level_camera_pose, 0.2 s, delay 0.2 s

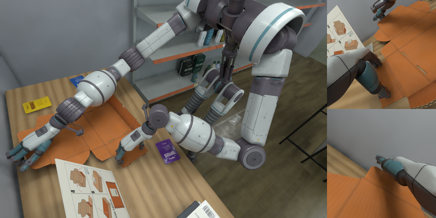R -428 735 332, -28 93 -25, -69 -37 -62, 0, tips 84 118 98, 33 101 129, 7 105 138. L -48 760 404, 0 100 0, 79 0 61, 94, tips 21 -1 154, 30 -114 155, 6 -115 154. Base. Camera 1562, 10 73 68, 99 -14 0
R393684333472593475431463438000t500500500i500500500m500500500 L488690351500600500579500561094t500500500i500500500m500500500 B500500500

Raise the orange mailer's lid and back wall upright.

R397687336472593475431462439000t500500499 L488692351502600501579498561092t500498500i499501500m500501501
